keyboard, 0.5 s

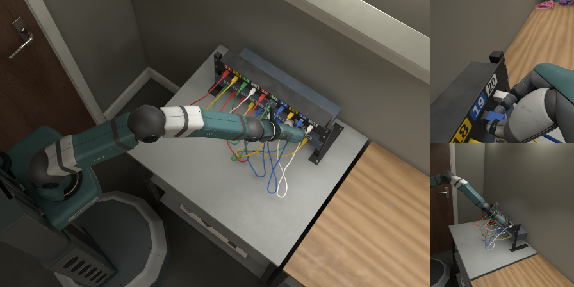R 267 1470 683, 36 66 66, 82 12 -56, 2, tips 15 35 124, 16 58 125, 7 45 63. Base. Camera 2480, -1 92 38, 100 1 0

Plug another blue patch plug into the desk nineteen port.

> a8 f2 s13 i2 e1 l7 z4 thumb -2 -19 6 index -3 19 6
